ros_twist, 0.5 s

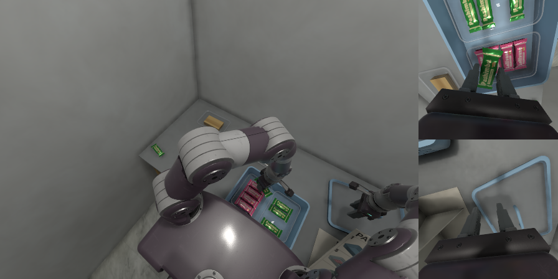R 502 -374 134, 0 -1 -100, 100 -5 0, 38. L 374 -8 132, 1 1 -100, -89 46 0, 39. Base. Camera 1 40 934, 45 33 -83, 58 -81 0

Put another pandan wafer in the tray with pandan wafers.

right_twist: {linear: {x: 0.000, y: 0.000, z: 0.000}, angular: {x: 0.00, y: 0.00, z: 0.00}}
right_gripper: {position: 0.038}
left_twist: {linear: {x: -0.119, y: -0.225, z: -0.021}, angular: {x: -0.01, y: 0.01, z: 0.76}}
left_gripper: {position: 0.037}
cmd_vel: {linear: {x: 0.000, y: 0.000}, angular: {z: 0.000}}
